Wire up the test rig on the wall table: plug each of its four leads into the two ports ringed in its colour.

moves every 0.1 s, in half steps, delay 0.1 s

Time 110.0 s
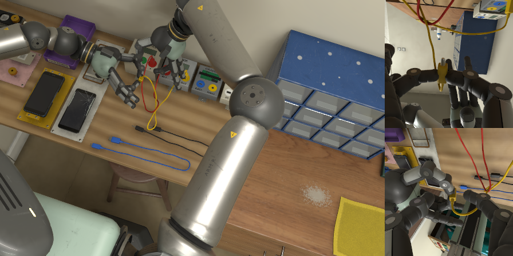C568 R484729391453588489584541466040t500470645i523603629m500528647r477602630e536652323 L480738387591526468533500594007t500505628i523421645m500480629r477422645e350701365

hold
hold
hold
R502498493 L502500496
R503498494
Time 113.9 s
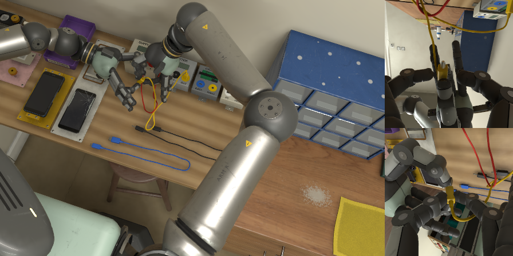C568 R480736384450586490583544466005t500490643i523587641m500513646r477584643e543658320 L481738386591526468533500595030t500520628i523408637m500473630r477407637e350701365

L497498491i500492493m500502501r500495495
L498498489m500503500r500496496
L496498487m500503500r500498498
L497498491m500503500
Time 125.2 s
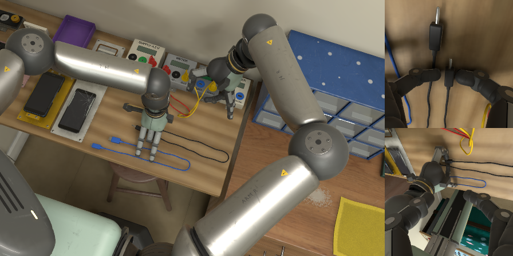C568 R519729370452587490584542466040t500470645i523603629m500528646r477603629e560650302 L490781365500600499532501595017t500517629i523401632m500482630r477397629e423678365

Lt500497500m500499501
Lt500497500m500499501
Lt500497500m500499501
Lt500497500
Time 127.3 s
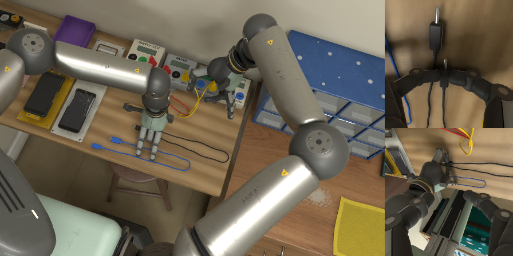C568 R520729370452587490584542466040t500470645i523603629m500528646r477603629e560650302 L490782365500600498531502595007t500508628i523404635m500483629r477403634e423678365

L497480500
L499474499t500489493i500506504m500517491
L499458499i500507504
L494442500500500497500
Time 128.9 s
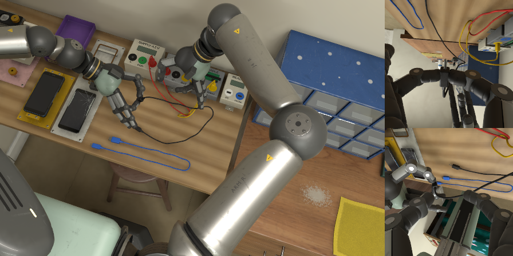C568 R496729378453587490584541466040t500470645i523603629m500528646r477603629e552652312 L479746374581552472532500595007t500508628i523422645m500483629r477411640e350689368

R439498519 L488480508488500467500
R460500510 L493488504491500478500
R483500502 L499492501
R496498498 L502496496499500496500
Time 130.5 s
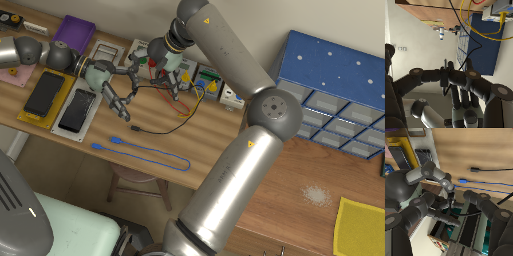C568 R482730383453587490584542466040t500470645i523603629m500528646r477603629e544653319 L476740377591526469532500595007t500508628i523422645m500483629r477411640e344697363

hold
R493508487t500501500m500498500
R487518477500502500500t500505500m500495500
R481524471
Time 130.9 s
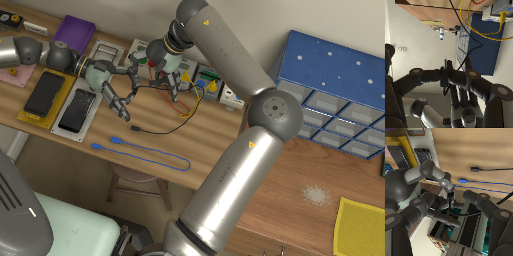C568 R481731381453587490584541465039t500470645i523603629m500527646r477603629e544653319 L476740377591526469532500595007t500508628i523422645m500483629r477411640e344697363

R481524471t500505500m500495500
R484520477t500505500m500495500
R486514483t500504500m500495500
R490508490499500501500t500504500m500495500
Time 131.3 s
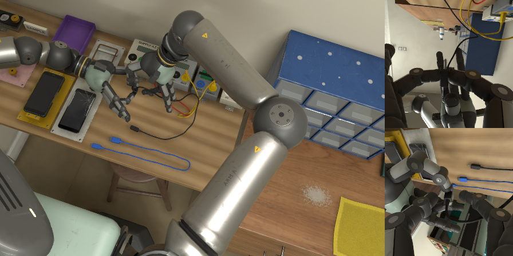C568 R477736376453587490584541465027t500476645i523603629m500521646r477603629e547657317 L476740377591526469532500595007t500508628i523422645m500483629r477411640e344697363

R495504494t500504500m500495500
R499502496500500500500t500504500m500495500
R499500496t500504500m500495500
R499500496t500504500m500495500
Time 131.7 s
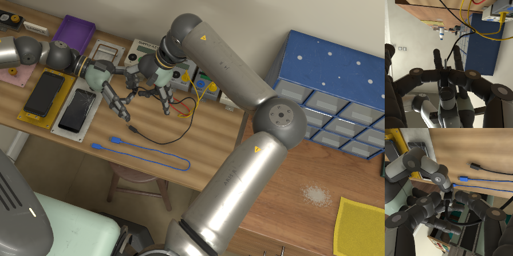C568 R476737376452587490584542465017t500481645i523603629m500515647r477603629e548658317 L476740377591526469532500595007t500508628i523422645m500483629r477411640e344697363

Rt500504500m500495500
Rt500504500m500495500
Rt500504500m500500499
Rt500505498m500491496r500499501 L500498497
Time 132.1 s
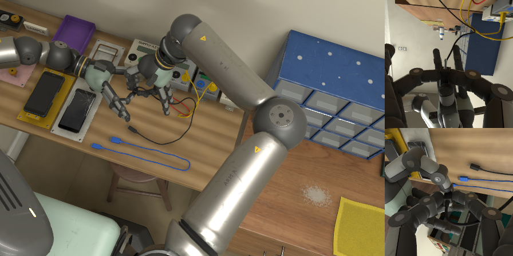C568 R476737375452587490584542465010t500484645i523603629m500512647r477603629e548659317 L476740377591526469532500595007t500507628i523422645m500483629r477411640e344697363

Rt500517492i500497503m500473486r500496504
Rt500526486i500494505m500460474r500494505
Rt500528484i500492506m500458470r500494505
Ri500494505r500494505
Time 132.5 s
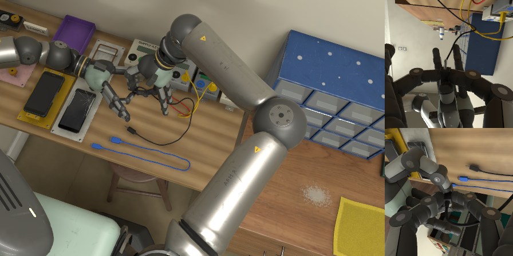C568 R476737375452587489584541465006t500486644i523599633m500509646r477598633e548659317 L476740377591526469532500595007t500508628i523422645m500483629r477411640e343697363

Ri500494505r500494505
Ri500493505r500493505 Lt500494496m500509496
Ri500494504 Lt500500499m500501500
Lt500501500m500499500
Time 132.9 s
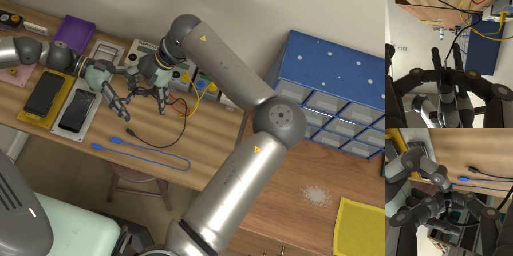C568 R476737375452587489584541465005t500486644i523591639m500510646r477591639e548659317 L476740377591526469533500595007t500508628i523422645m500483629r477411640e343697363

Ri500496502r500496502 Lt500501500
Ri500496503r500495503 Lt500501500m500499500
Ri500495503r500495503 Lt500501500m500499500
Ri500497502r500495503 Lt500506500i500498499m500495500r500499499
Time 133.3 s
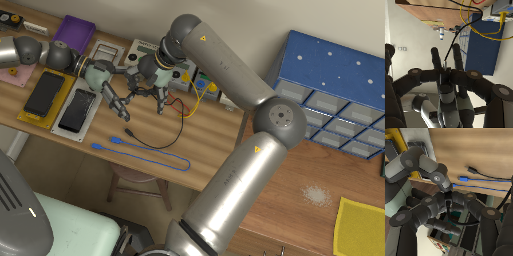C568 R476737375452587489584541465005t500487644i523587641m500510646r477586642e548659317 L476740377591526469532500595010t500510628i523422645m500481629r477411640e343697363

Ri500501499 Lt500512500i500488494m500494500r500493495
Ri500501499r500498501 Lt500513500i500483491m500495501r500494496
Lt500508500i500484490m500499501r500489491
Ri500498501 L492498500i500489492m500501501
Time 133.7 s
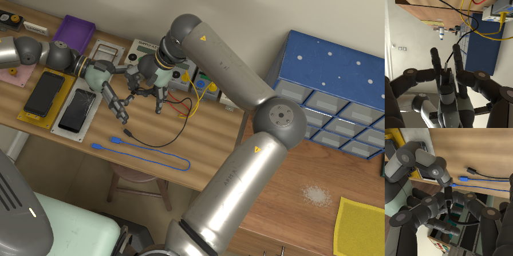C568 R476737375452587490584542465005t500487643i523585642m500510646r477582644e548659317 L476740377591526469532500595026t500520628i523408638m500476630r477407637e343697363

Ri500497502 L477498505i500493494m500502501r500493494
L466498507503502503500t500500501i500492493m500502501r500495496
R499498496 L459498509504502507500m500503500
R500498500499504499500i500500499r500499500 L453496505508502517500i500496496
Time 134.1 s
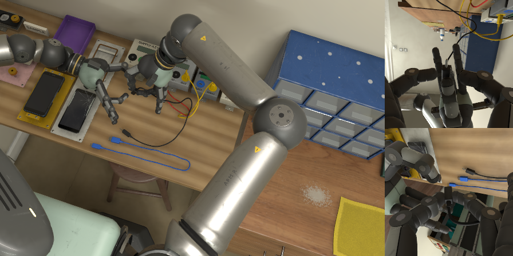C568 R476737375452587490584542465005t500487643i523583644m500510646r477582644e548659317 L471740378591527468533499594026t500522629i523401632m500478631r477398630e341696362

R498498510497512497500 L448494502512502530500i500496496
R496498523493522496500i500500499r500499500 L443492498516502540500
R496498534489532494500i500496502r500498501 L436494496521502549500i500496496
R496498545486542491500 L431494496522504553500e498424510
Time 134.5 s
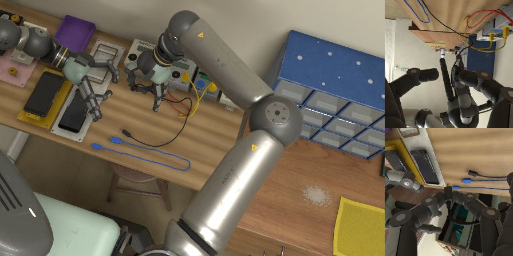C568 R475737379453588492580538453005t500487643i523582643m500510646r477580644e546659318 L459740379581551472534498594024t500522629i523401632m500480631r477398629e335686361

R494500555483548488500 L431492496522504556500
R491498561483552488500 L432496495522504556500
R489498562483556488500 L435500495522504556500
R492498562483556488500 L445514494521504557500
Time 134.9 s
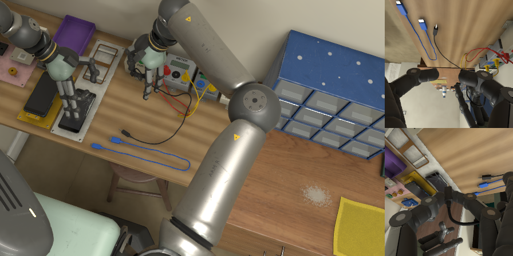C568 R474737392459591497559524423005t500487643i523578645m500510646r477579645e537660325 L443740379553582481537497593024t500522629i523401632m500480631r477398629e335671362

R494498561486556491500 L465534495521504557500
R494498561488556493500 L480548497519506553500e600468543
R495500559488556493500 L492550497517506547500e609466538
R492500559488558493500e407498527 L496544496513504537500e598464526
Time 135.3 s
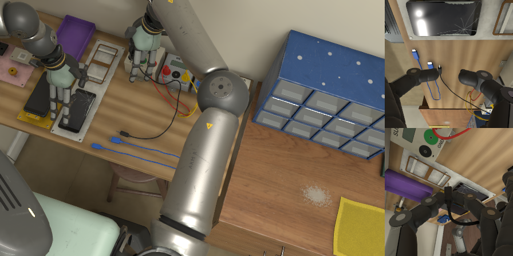C568 R472737406465594503523511403005t500487643i523578645m500510646r477579645e522660332 L434749379517598494541499591024t500522629i523401632m500480631r477398629e349663369

R491502558490558493500e392502522 L495532494510502526500e573474514
R493508548490556493500e402514518 L496516496507500516500e548486510
R495526530492556494500e436524511 Le525494504
R502540517493552496500e469530507 L500500497
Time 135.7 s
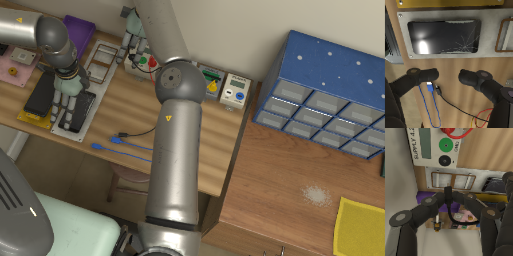C568 R471739418472596508480502402005t500487643i523578645m500510646r477579645e502661337 L433755379500600500542500591024t500522629i523401632m500480631r477398629e365657373

R504546507496546498500e484538504
R506542500497534497500e487536504
R504536496499518499500e490530504
R500524494500506500500e492520500
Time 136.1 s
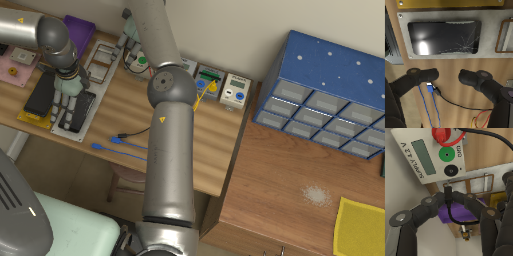C568 R471749421477597512452500412005t500487643i523578645m500510646r477579645e498667338 L433755379500600500542500591024t500522629i523401632m500480631r477398629e365656373

R500508494e493508498
hold
hold
hold
hold
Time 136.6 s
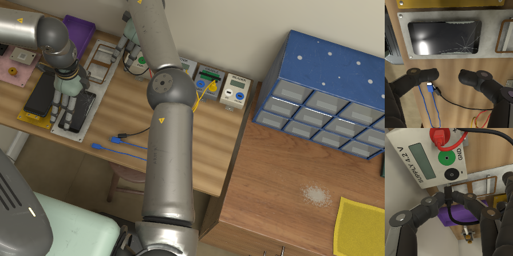C568 R471751421477597512451500413005t500487643i523578645m500510646r477579645e498669338 L433755379500600500542500591024t500522629i523401632m500480631r477398629e365656373

R502498493
R502496490
hold
hold
hold
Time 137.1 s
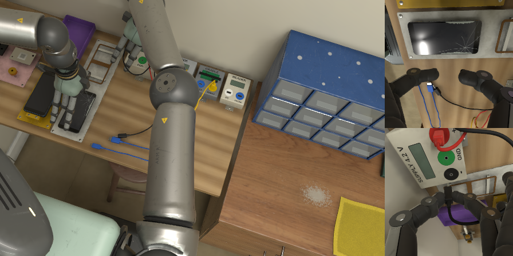C568 R471751421477597513451500413005t500487643i523578645m500510646r477579645e499669338 L433755379500600500542500591024t500522629i523401632m500480631r477398629e365656373

R505510485
R508520476501500501500
R508518479
R505510487
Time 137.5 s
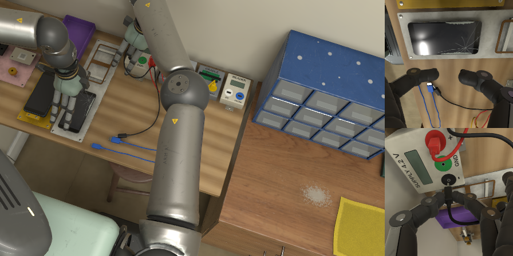C568 R472754419477596513451500413005t500487643i523578645m500510646r477579645e505670337 L433755379500600500542500591024t500522629i523401632m500480631r477398629e365656373

R497506494501500501500
R496506498
hold
hold
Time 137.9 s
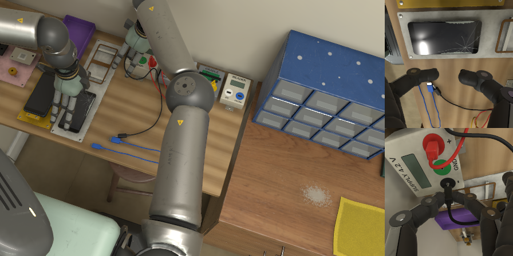C568 R472756419476596513451500413005t500487643i523578645m500510646r477579645e507671337 L433755379500600500542500591024t500522629i523401632m500480631r477398629e365656373

hold
R502498496
R497498497
R496500498
R497502497
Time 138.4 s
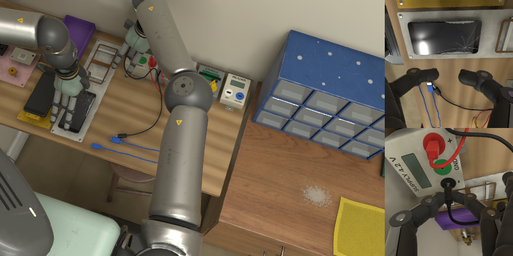C568 R471756419476596514451500413005t500487643i523578645m500510646r477579645e506671337 L433755379500600500542500591024t500522629i523401632m500480631r477398629e365656373

R497506497
R497506497
R499506496
R502508493
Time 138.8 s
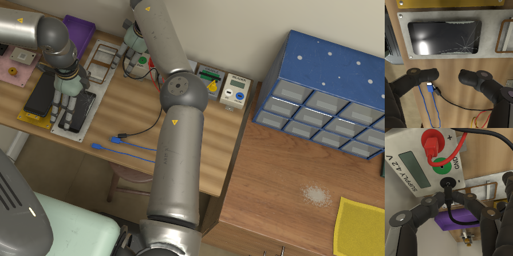C568 R470757419476596513451500413005t500487643i523578645m500510646r477579645e504672337 L433755379500600500542500591024t500522629i523401632m500480631r477398629e365656373

R504508493
R504508493
hold
hold
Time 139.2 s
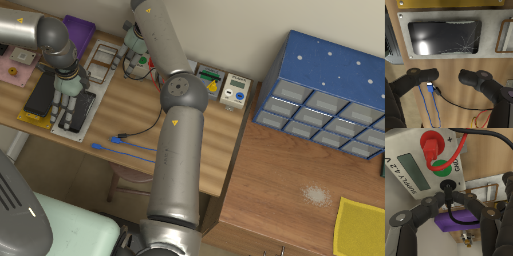C568 R471759419476596514451500413005t500487643i523578645m500510646r477579645e505673337 L433755379500600500542500591024t500522629i523401632m500480631r477398629e365656373

hold
R503508494
R503514494
R503516494
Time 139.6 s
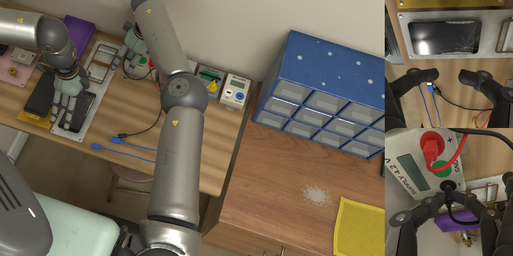C568 R471759419476596514451500413005t500488643i523578645m500510646r477579645e505673337 L433755379500600500542500591024t500522629i523401632m500480631r477398629e365656373

R504518493
R504522493
R506526492
R506528492
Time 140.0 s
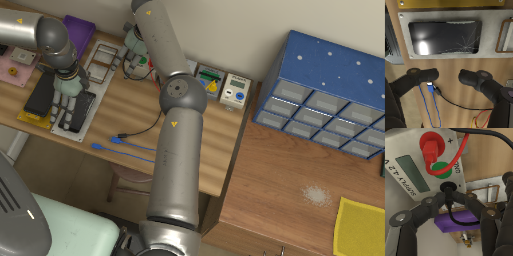C568 R470760419476596514452501413004t500488643i523578645m500510646r477579645e504674337 L433755378500600500542500591024t500522629i523401632m500480631r477398629e365656373

R506528492
hold
R506528492
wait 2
R506532492494502500500
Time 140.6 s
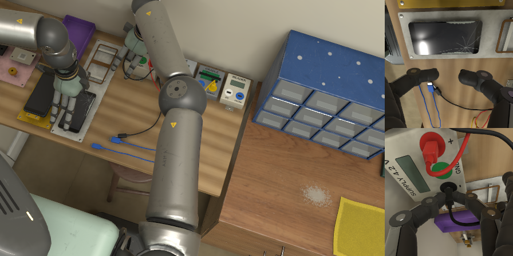C568 R471760419475596515452501412004t500488642i523578645m500511646r477579645e504674337 L433755378500600500542500591024t500522629i523401632m500480631r477398629e366657373

R507534493
R506534492496500498500
R507534490496500498500
hold
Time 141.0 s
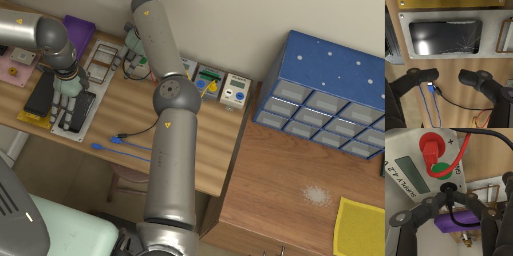C568 R471760420475596513451499413004t500489642i523578645m500511646r477579645e501675337 L433755378500600500542500591024t500522629i523401632m500480631r477398629e366657373

L503500500
hold
R506532492
hold
hold
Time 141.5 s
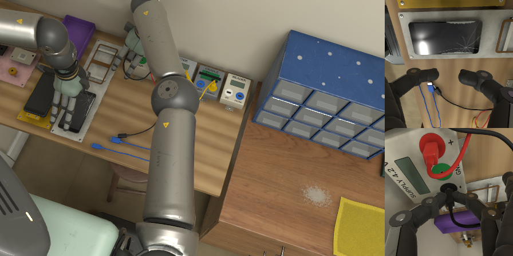C568 R471761420475596513451499413004t500489642i523578645m500511646r477579645e500675338 L433755378500600500542500591024t500522629i523401632m500480631r477398629e366657373

R506520492t500524487m500458471r500499500
R506508492t500517492i500506497m500467481r500506497
R506504492t500504499i500517490m500488494r500514492
R506498492t500494502i500518489m500504500r500517490
